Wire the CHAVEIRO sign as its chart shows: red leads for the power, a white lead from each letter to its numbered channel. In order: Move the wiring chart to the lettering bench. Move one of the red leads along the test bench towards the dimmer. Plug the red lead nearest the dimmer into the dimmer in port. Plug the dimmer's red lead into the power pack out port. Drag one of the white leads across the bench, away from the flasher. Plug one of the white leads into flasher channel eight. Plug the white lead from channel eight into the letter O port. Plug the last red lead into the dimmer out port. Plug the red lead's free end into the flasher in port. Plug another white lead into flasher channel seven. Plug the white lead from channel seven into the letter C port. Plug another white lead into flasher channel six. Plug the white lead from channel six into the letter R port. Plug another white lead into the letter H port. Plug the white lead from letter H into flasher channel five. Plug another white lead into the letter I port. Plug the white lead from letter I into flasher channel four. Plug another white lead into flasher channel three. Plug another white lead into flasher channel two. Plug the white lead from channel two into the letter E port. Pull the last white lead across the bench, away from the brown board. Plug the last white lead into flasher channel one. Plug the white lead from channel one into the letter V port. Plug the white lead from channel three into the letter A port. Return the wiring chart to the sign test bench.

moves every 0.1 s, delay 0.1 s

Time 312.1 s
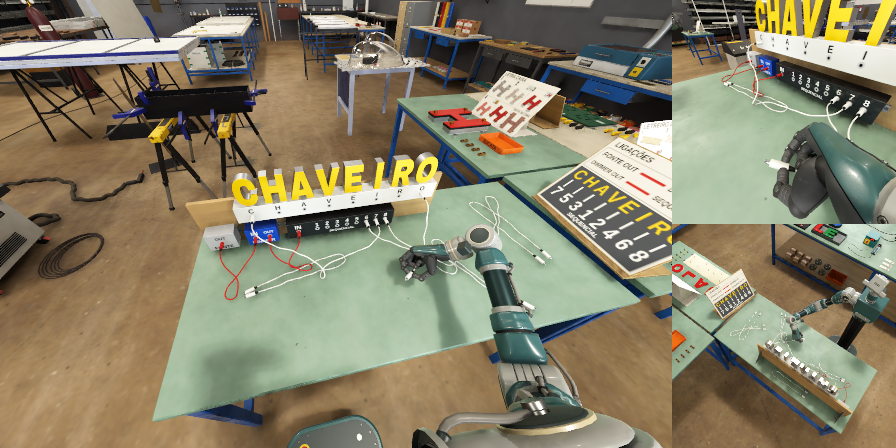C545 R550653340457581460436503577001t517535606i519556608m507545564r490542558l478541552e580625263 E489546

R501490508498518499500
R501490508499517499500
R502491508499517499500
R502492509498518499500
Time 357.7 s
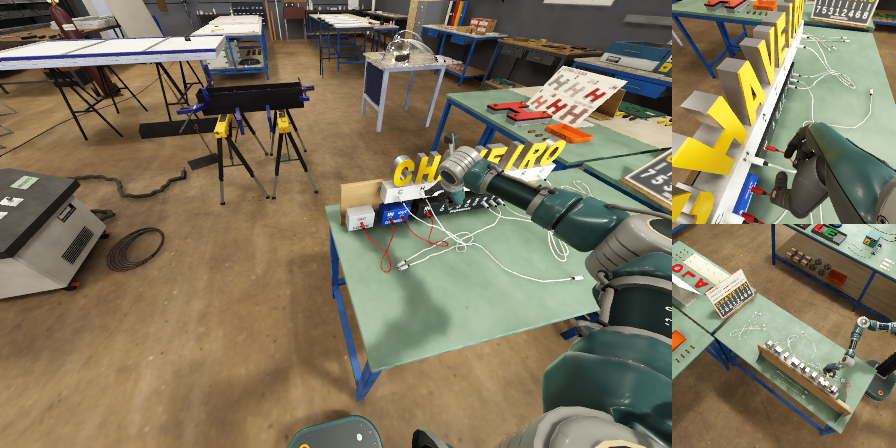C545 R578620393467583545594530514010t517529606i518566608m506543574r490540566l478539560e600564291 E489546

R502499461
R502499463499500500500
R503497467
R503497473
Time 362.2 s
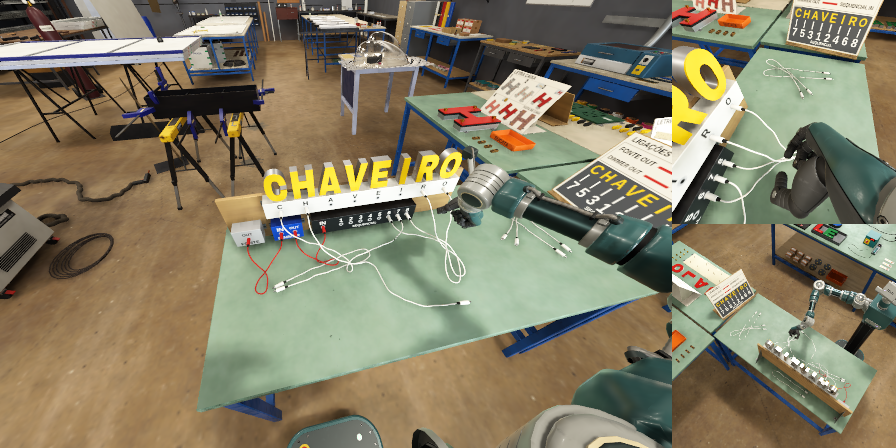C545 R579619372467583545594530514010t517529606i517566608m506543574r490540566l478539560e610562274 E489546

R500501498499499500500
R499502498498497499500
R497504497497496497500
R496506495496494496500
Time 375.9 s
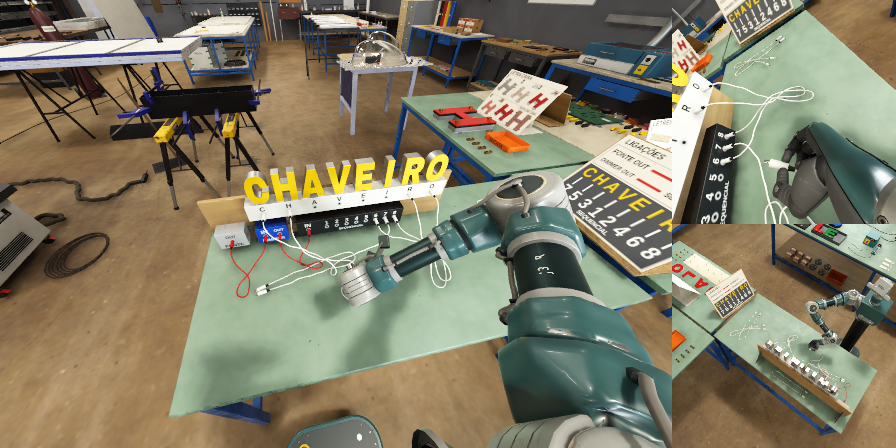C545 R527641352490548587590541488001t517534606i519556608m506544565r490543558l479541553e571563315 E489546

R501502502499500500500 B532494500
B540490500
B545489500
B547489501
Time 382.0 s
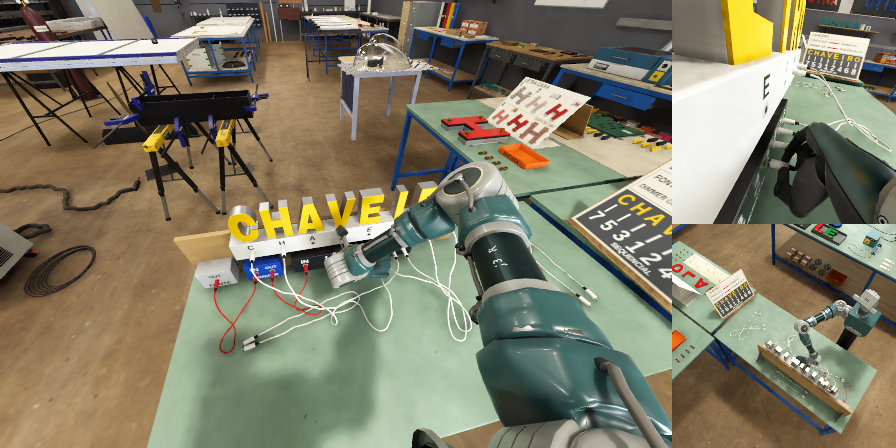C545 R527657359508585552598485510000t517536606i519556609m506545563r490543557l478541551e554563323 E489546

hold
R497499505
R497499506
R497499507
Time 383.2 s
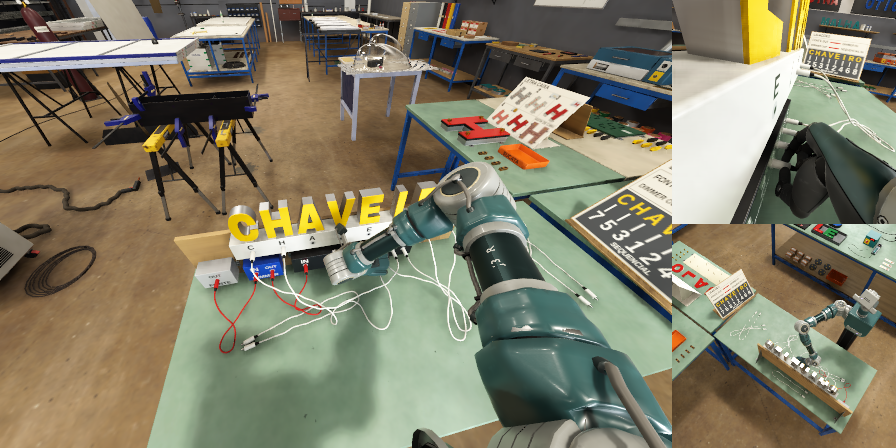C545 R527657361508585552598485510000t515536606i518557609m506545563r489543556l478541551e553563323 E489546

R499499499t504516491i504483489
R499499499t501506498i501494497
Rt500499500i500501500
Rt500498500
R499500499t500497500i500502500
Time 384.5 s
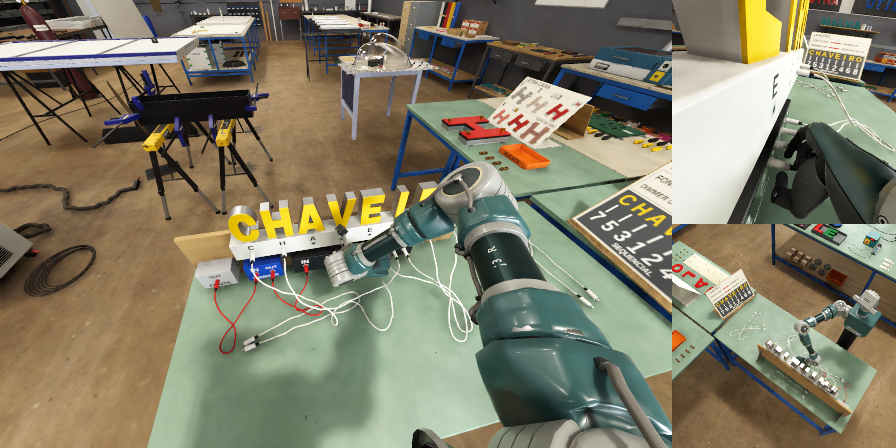C545 R527657360508585553598485510011t517529606i517566608m506544571r490541561l478539555e554563322 E489546

Rr500500502
R499497497i499500500r500500502l501500502
R499488489
R500478479i500499500
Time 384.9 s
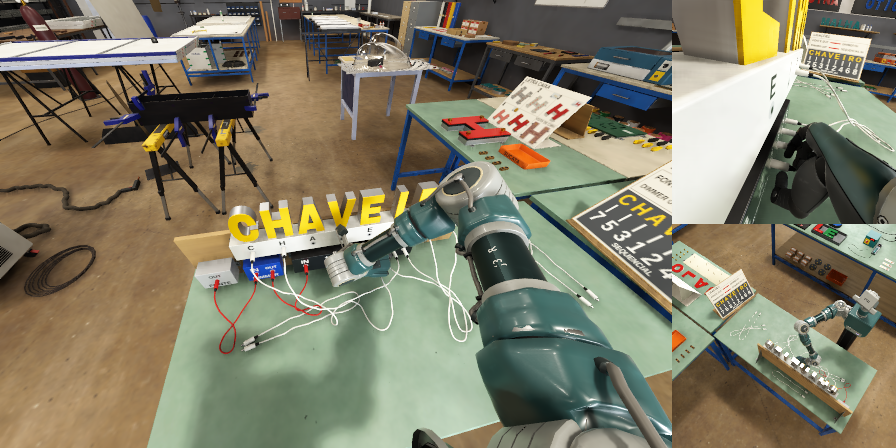C545 R527657359508585553598485510011t517529606i517566608m506544574r490540565l478539557e554563322 E489546

R501473472l500500501
R502473469l500500501
R503474466
R504474465
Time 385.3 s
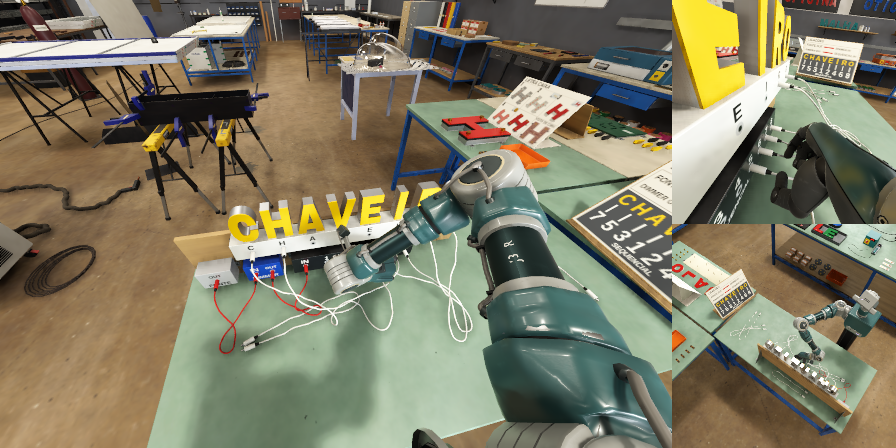C545 R527646349507585553598485510010t517529606i517565608m506544574r490540566l479539559e558557321 E489546

R504476464
R505478463
R506481463
R505485466
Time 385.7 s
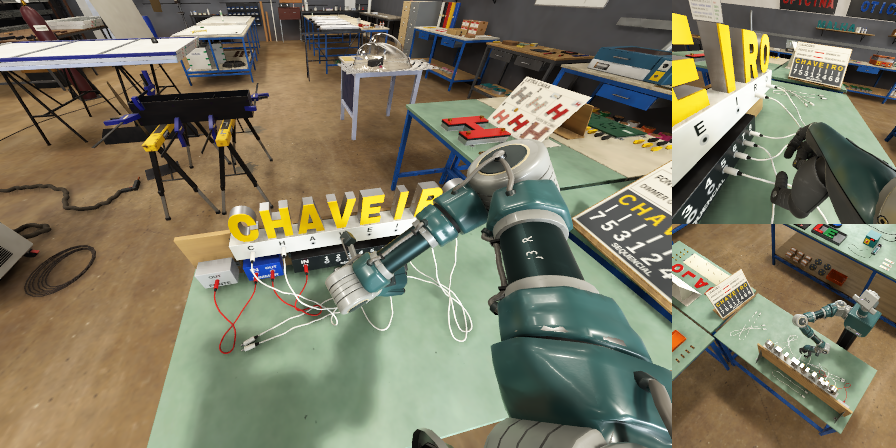C545 R529636333507584553598485510010t517529606i517565608m506544574r490540566l479539559e562552320 E489546

R503492479
R500497492
hold
R499500499
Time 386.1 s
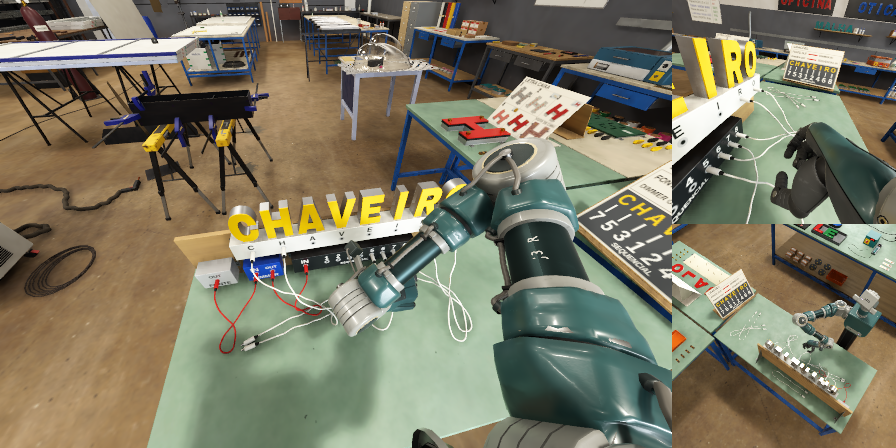C545 R531632324507584553598485510010t517529606i517565608m506544574r490540566l479539559e563552319 E489546

hold
hold
hold
R499500498
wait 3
B499499500
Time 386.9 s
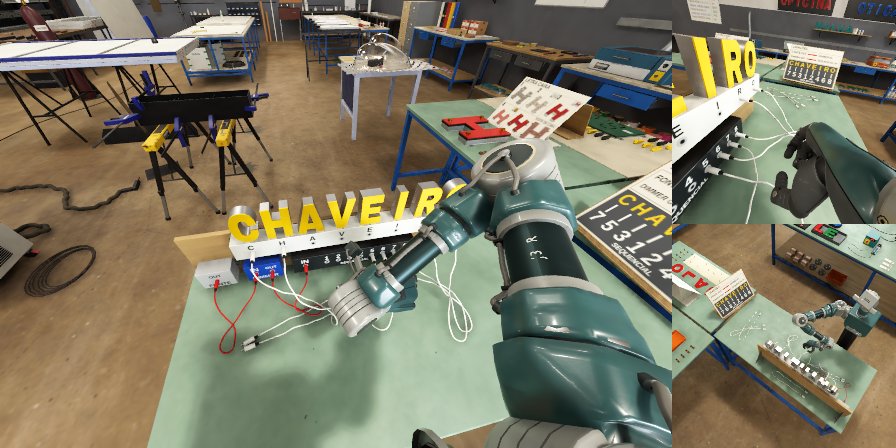C545 R531632324508585553598485510010t517529606i517565608m506544574r490540566l479539559e563552319 E489546

B499495500
B498489500
B498482501
B497476501
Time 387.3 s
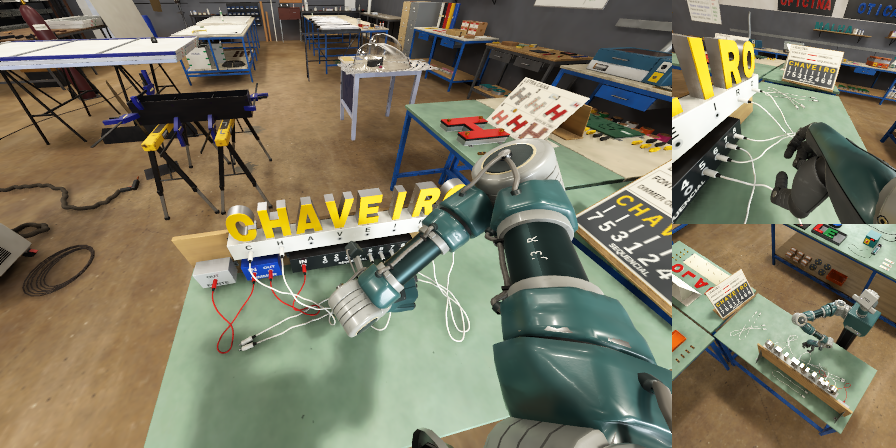C545 R531632324508585553598485510010t517529606i517565608m506544574r490540566l479539559e563552319 E489546

B496471501
B495466501
B494462501
B494458501
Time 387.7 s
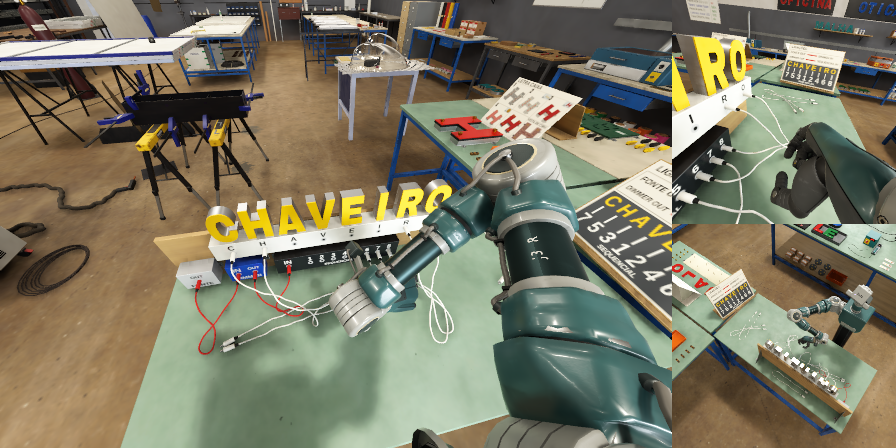C545 R531632324508585553598485510010t517529606i517565608m506544574r490540566l479539559e562552319 E489546

B493454501
B493451501
R499500499 B493449501
B493447501
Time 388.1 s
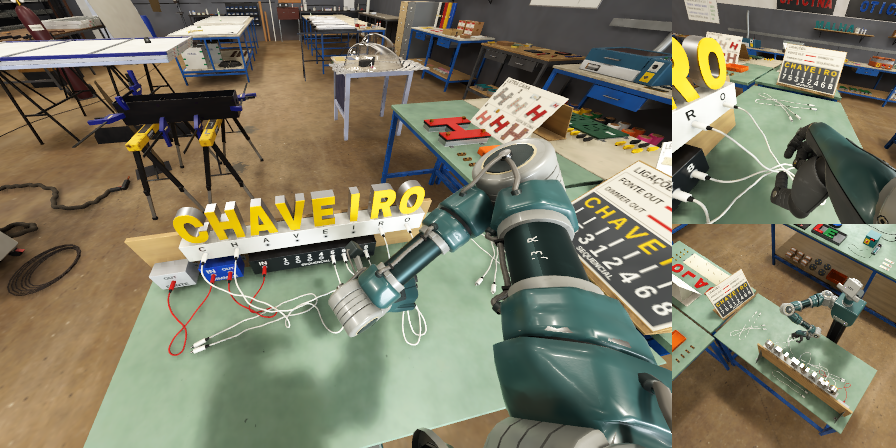C545 R531632324507585553598485510010t517529606i517565608m506544574r490540566l479539559e561552319 E489546

B493446502
B492446502
B492446502
B492447501
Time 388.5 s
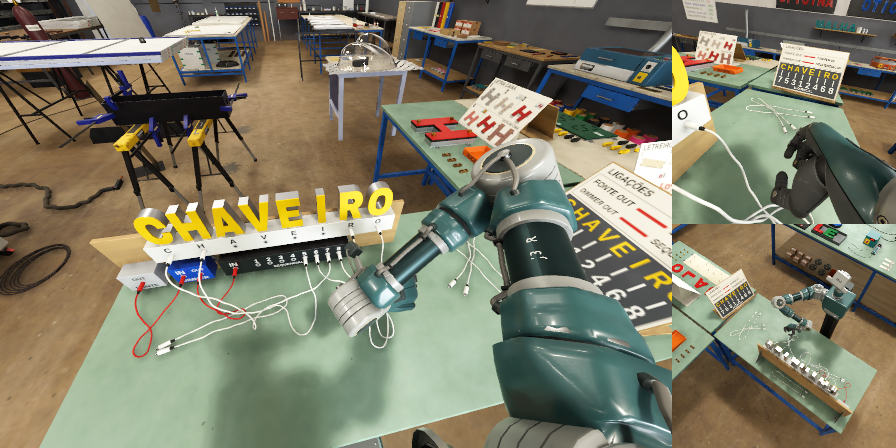C545 R531632324507585553598485510010t517529606i517565608m506544574r490540566l479539559e560552319 E489546

B493449501
B493451501
B494454502
B494458501
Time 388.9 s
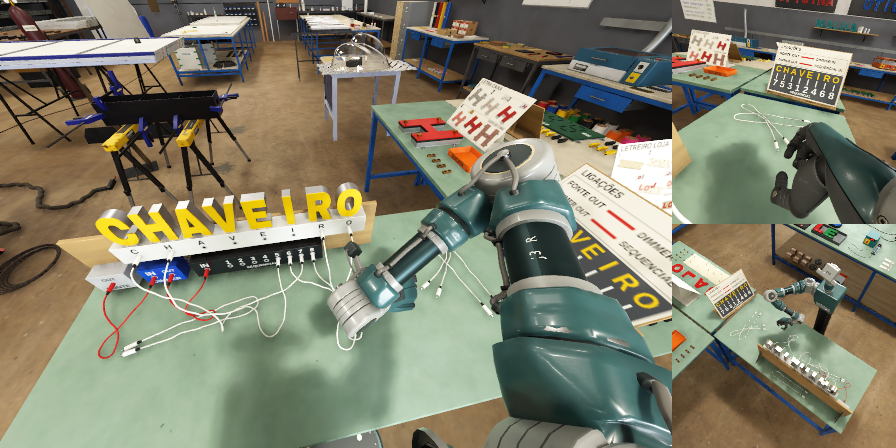C545 R530632324507585553598485510010t517529606i517565608m506544574r490540566l479539559e560552319 E489546

B495462501
B495466501
B496471501
B496476500
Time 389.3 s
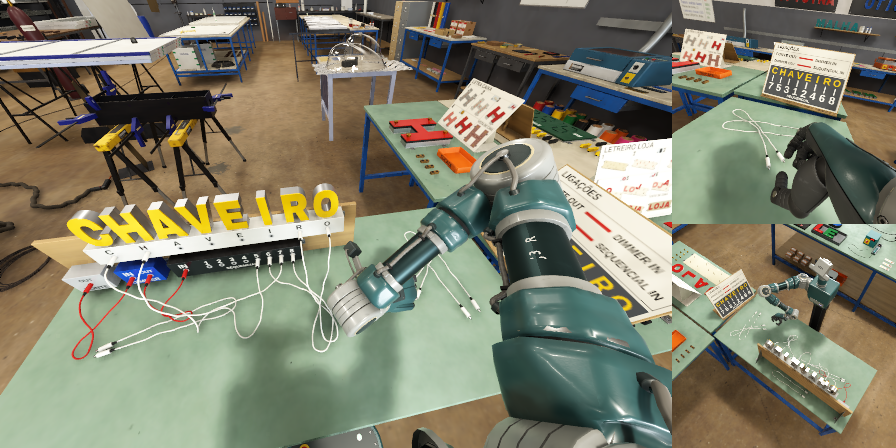C545 R530632324507585553598485510010t517529606i517565608m506544574r490540566l479539559e561552319 E489546

B497482500
B498488501
B500494501
hold
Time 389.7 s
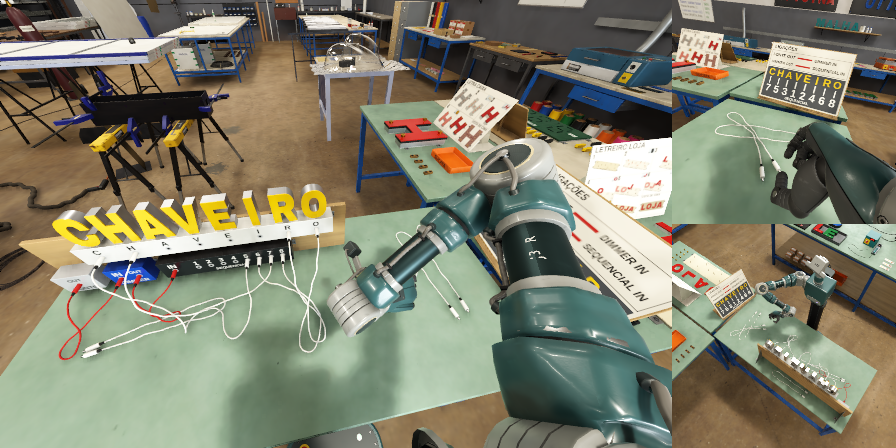C545 R530632324507585553598485510010t517529606i517565608m506544574r490540566l479539559e561552320 E489546

hold
hold
hold
hold
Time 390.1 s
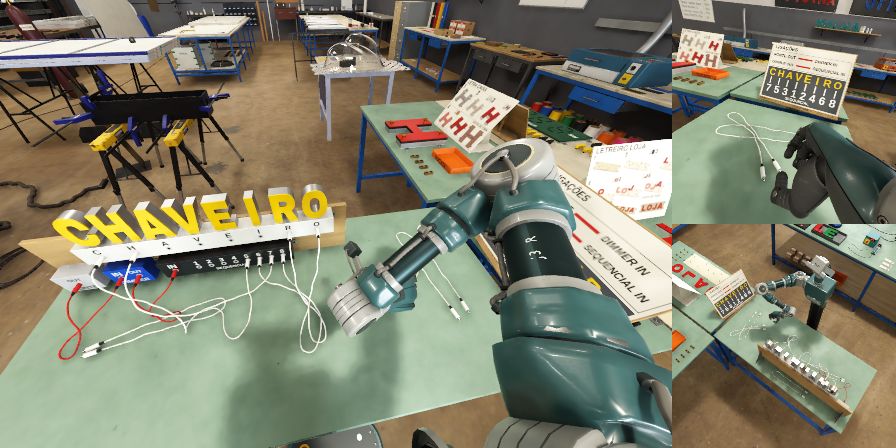C545 R531632324508585553598485510010t517529606i517565608m506544574r490540566l479539559e563552320 E489546

hold
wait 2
R498500499500501501500
R496501500501502502500
R494503501501505504500
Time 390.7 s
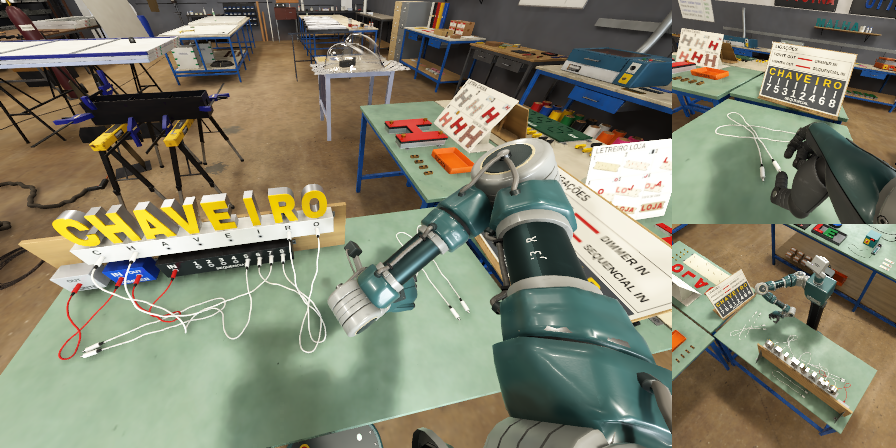C545 R530632324507585553598485510010t517529606i517565608m506544574r490540566l479539559e563552319 E489546

R491505502502508507500e504510499
R488507503502510509500e506513499
R487508503502513510500e505515500
R485509504503516512500e505519498
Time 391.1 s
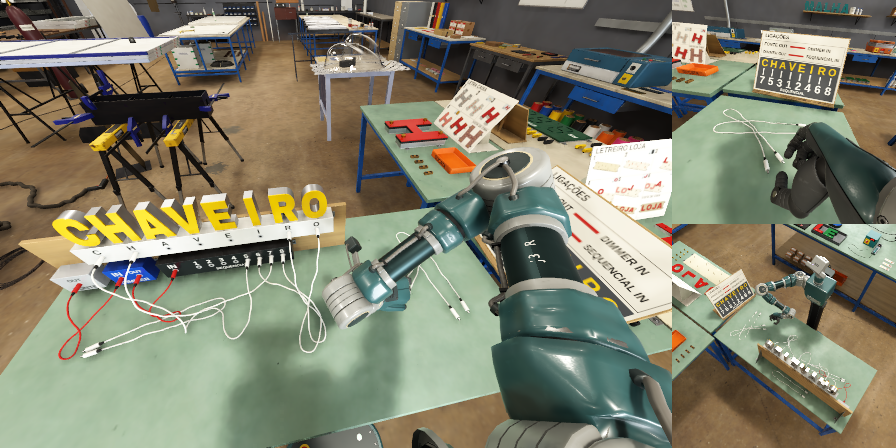C545 R527635326505584554600495499010t517529606i517565608m506544574r490540566l479539559e564556319 E489546

R483510505503519514500e506522497
R483510506503522516500e507521496
R483511507503525517500e507523495
R484511508502529517500e509527493
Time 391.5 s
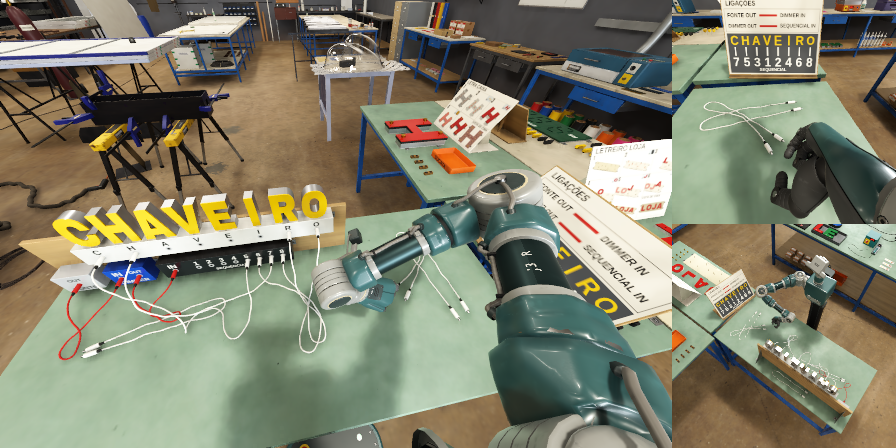C545 R520639328504582557594515471010t517529606i517565608m506544574r490540566l479539559e565565318 E489546

R486511508501532517500e510529491
R489511509500535516500e510527490
R492511509499538516500e511527488
R495510510498540515500e512528486
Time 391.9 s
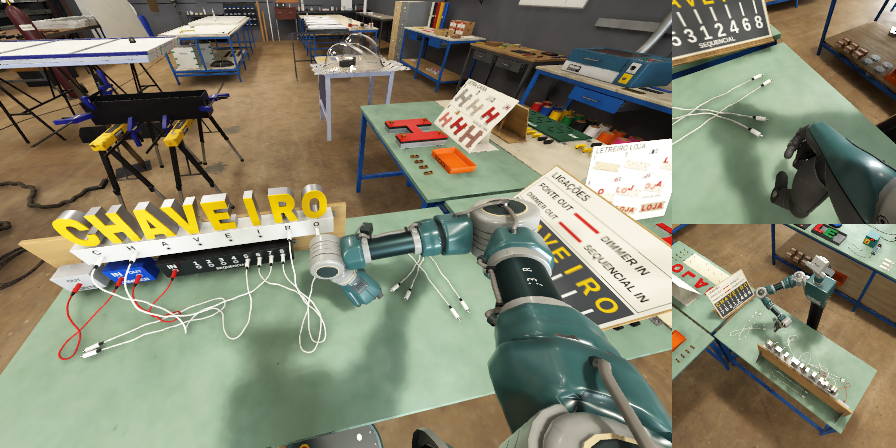C545 R515644332511583555564537433010t517529606i517565608m506544574r490540566l479539559e568577315 E489546

R499510510496542514500e513528484
R504511510495544513500e514527482
R508511510494546512500e514526481
R512511510492546510500e514525480
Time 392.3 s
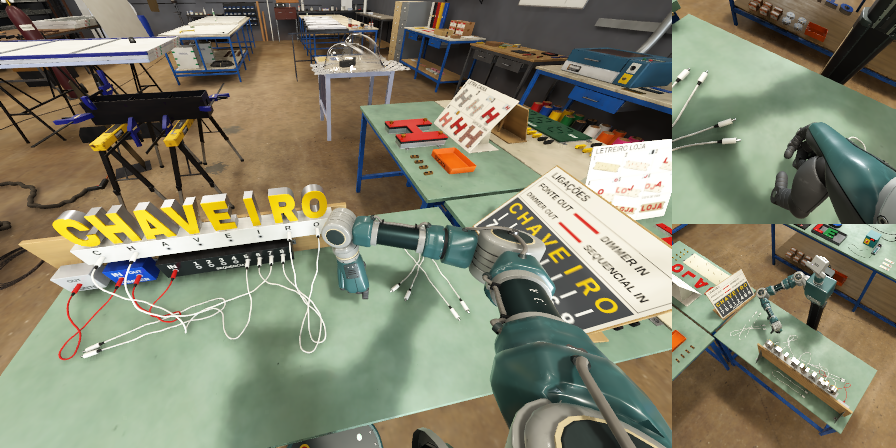C545 R515649336524589539503540408010t517529606i517565608m506544574r490540566l479539559e573589308 E489546

R516510510490546509500e514522479
R520510509489546508500e514520478
R524510509488545507500e514519477
R527510508487543506500e513517477
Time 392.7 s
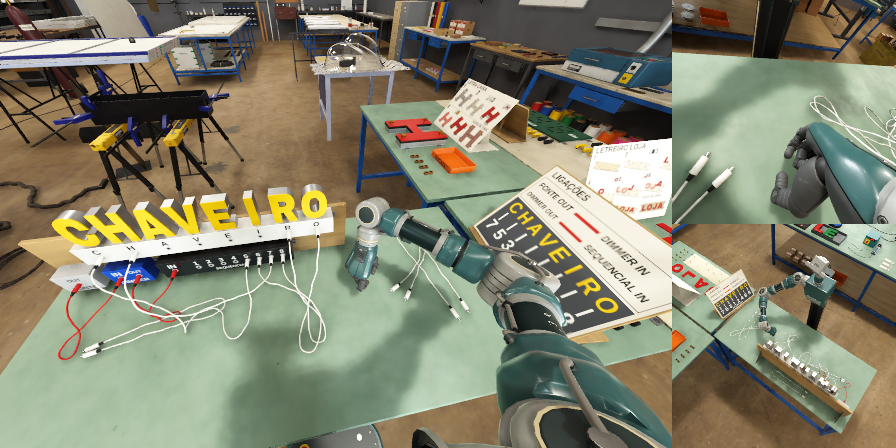C545 R522654339528596507437523426010t517529606i517565608m506544574r490540566l479539559e578598299 E489546

R530509507486542506500e513514477
R531508506486540505500e512512478
R532507505487537505500e511511479
R532506503487534504500e511509481
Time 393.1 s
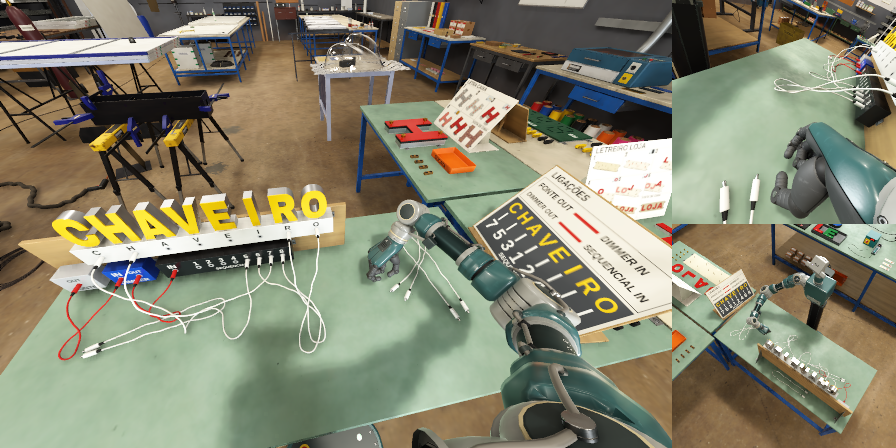C545 R534659341512595472403505476010t517529606i517565608m506544574r490540566l479539559e583605289 E489546

R531505502488531504500e510506483
R530504502489527504500e508505485
R528503501490524504500e507504487
R524502500491520503500e506503489
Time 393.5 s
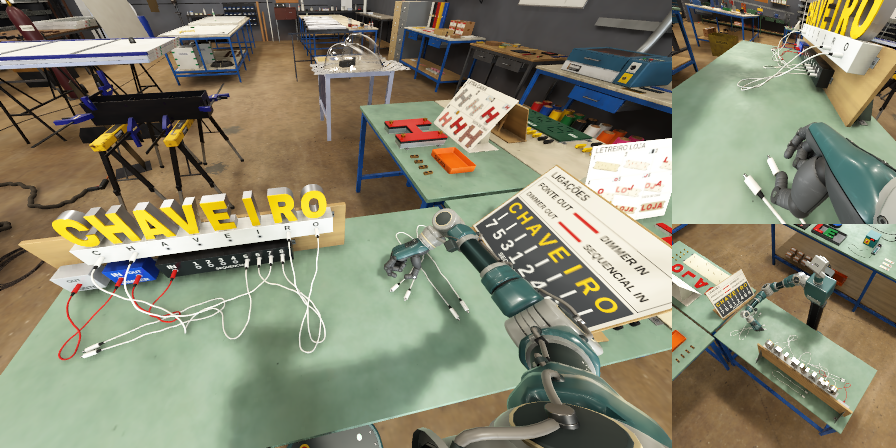C545 R547661342488588455403498523010t517529606i517565608m506544574r490540566l479539559e588608281 E489546

R520501499493516502500e504502491
R516501499495513502500
R511501499496509502500
R506500499498505501500
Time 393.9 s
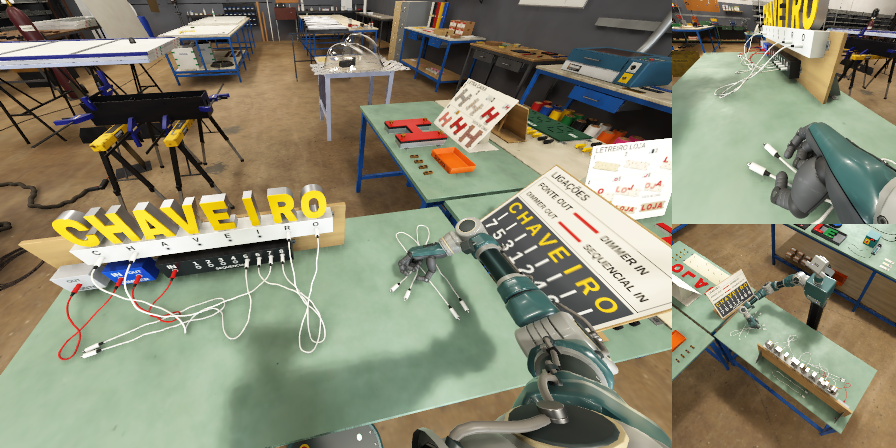C545 R556662341471582450412498548010t517529606i517565608m506544574r490540566l479539559e590609276 E489546

hold
hold
hold
hold
hold
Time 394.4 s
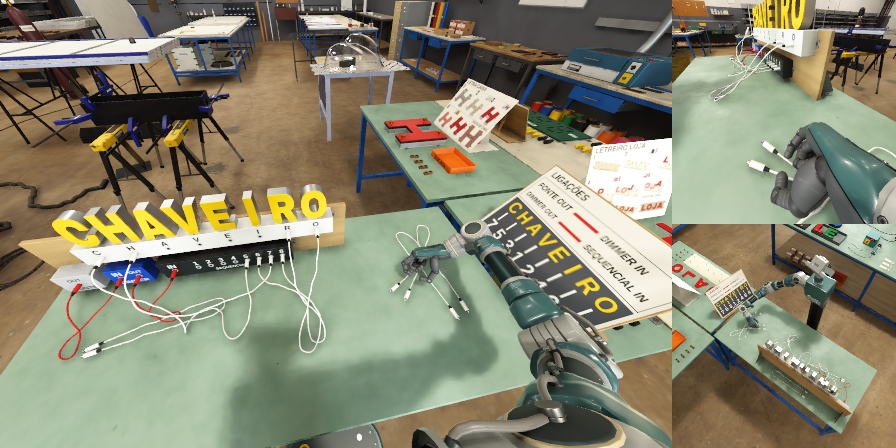C545 R557662341468581450414498551010t517529606i517565608m506544574r490540566l479539559e590609276 E489546

R499498499
hold
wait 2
R494500492
R489501485
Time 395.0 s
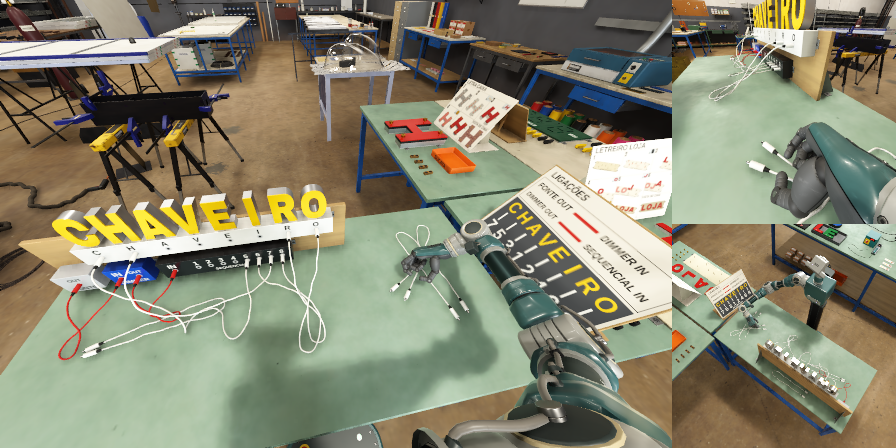C545 R557662341468581450414498551010t517529606i517565608m506544574r490540566l479539559e590609276 E489546

R487504481500502500500
R487508482500503500500
R490513486500503500500
R493516491
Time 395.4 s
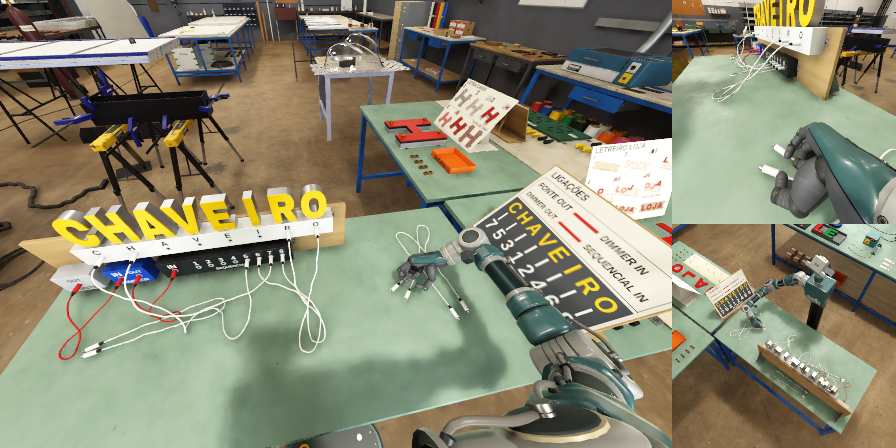C545 R553664335467581451415498553010t517529606i517565608m506544574r490540566l479539559e593610268 E489546

R496516495500501500500
R498513497
R499507498
hold
